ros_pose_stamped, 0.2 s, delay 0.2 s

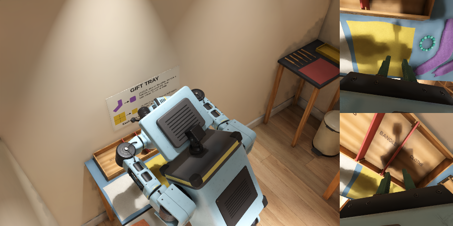R 547 -72 106, 1 0 -100, 58 -82 0, 32. L 360 -96 108, 0 0 -100, -38 -92 0, 32. Base. Camera -383 715 1623, 47 -50 -73, -75 -66 -3
right_pose: {position: {x: 0.5473, y: -0.0720, z: 0.1062}, orientation: {x: -0.953, y: -0.302, z: -0.003, w: 0.000}}
right_gripper: {position: 0.0322}
left_pose: {position: {x: 0.3601, y: -0.0961, z: 0.1077}, orientation: {x: 0.981, y: -0.195, z: -0.002, w: 0.001}}
left_gripper: {position: 0.0319}
base: {forward: 0.0000, left: 0.0000, turn_left: 0.000}

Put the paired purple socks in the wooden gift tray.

right_pose: {position: {x: 0.5474, y: -0.0720, z: 0.1063}, orientation: {x: -0.953, y: -0.302, z: -0.003, w: 0.000}}
left_pose: {position: {x: 0.3603, y: -0.0961, z: 0.1077}, orientation: {x: 0.981, y: -0.194, z: -0.002, w: 0.000}}
base: {forward: 0.0000, left: -0.0001, turn_left: -0.022}
